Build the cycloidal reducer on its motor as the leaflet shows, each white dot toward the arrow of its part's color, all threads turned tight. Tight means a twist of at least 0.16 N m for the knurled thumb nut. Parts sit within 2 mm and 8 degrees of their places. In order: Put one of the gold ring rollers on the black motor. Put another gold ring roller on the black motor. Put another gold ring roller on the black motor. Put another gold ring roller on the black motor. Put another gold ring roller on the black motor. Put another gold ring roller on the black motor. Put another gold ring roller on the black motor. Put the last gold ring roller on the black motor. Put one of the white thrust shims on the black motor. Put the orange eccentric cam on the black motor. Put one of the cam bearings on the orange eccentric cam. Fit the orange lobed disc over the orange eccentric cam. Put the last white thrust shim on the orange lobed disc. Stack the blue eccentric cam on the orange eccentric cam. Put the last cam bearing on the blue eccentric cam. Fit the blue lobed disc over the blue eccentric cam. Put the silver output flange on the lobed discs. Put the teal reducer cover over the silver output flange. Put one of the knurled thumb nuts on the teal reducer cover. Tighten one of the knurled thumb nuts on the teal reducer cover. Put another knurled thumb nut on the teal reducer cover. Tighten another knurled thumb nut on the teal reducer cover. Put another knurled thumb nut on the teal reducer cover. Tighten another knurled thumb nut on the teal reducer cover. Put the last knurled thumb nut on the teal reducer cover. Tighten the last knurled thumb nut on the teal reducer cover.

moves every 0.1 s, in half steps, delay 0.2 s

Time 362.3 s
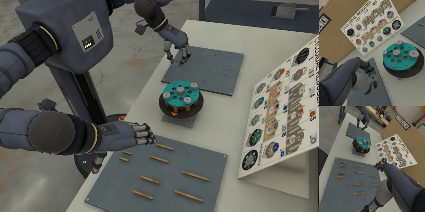C547 R465629333500600500577500563096t515474615i521619615m504621617r488621613l472617592e376594341 L502640433500600500402500522017t515470624i524438625m506439625r490458556l478458551e519590508

L492490451500464500500e466458423
L490498453500462500500e465462427
L490508455499462499500e462470430
L492520467499468499500e466478444
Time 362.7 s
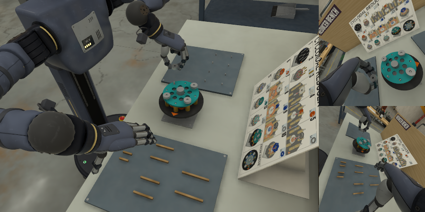C547 R465629333500600500577500563096t515474615i521619615m504621617r488621613l472617592e376594341 L500638424500600501400500498017t515470624i524438625m506439625r490458556l478458551e512580492

L497528484500476500500e475484463
L500526497500486500500e486488481
L501516501
hold
